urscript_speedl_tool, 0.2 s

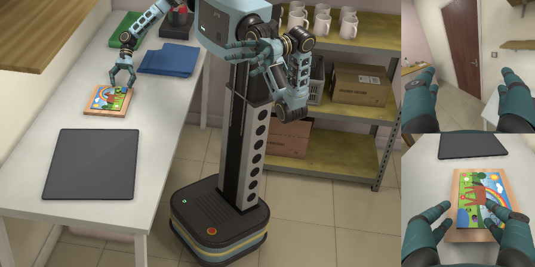R -312 1320 2105, -8 64 -77, -100 -2 9, 59, tips 19 -38 131, 19 38 131, -19 38 131, -19 -38 131. L 147 753 1355, -87 7 -50, -49 12 87, 112, tips 19 66 131, 19 -66 131, -19 -66 131, -19 66 131. Base. Camera 1381, 3 60 80, 100 -4 0

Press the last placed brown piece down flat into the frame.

speedl(in_tool([0.015, 0.096, 0.017, -0.07, -0.04, -0.08]), a=5) # right
rq_move(119) # right
set_thumb([0.000, 0.000, 0.000]) # right
set_index([0.000, 0.000, 0.000]) # right
set_middle([0.000, 0.000, 0.000]) # right
set_ring([0.000, 0.000, 0.000]) # right
speedl(in_tool([0.000, 0.000, 0.000, 0.00, 0.00, 0.00]), a=5) # left
rq_move(0) # left
set_thumb([0.000, 0.000, 0.000]) # left
set_index([0.000, 0.000, 0.000]) # left
set_middle([0.000, 0.000, 0.000]) # left
set_ring([0.000, 0.000, 0.000]) # left
set_base([0.000, 0.000, 0.00])
